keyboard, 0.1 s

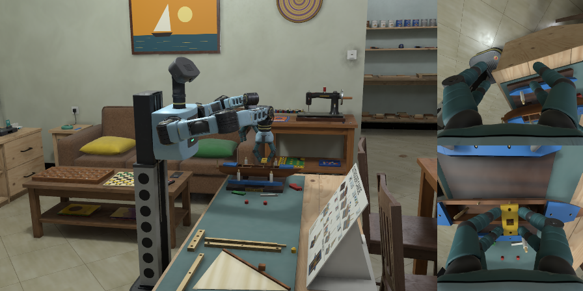R 208 555 2088, 0 100 0, 98 0 -21, 25, tips 19 -21 131, 19 20 131, -19 21 130, -19 -20 130. L 163 527 2369, 0 100 -1, 85 0 -52, 73, tips 19 44 131, 19 -45 131, -19 -44 131, -19 44 131. Base. Camera 687, 0 23 97, 100 2 0

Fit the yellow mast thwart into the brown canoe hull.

R> f6 w1 e1 x15 L> x1
